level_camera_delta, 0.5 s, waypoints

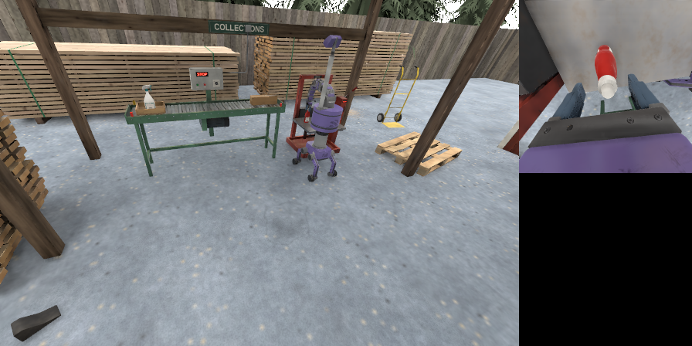R 803 1091 3244, -1 100 -2, 35 -2 -93, 78. Base. Camera 1291, 3 58 81, 100 -6 0

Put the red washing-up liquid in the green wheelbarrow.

R499509500500500500490 B500500500
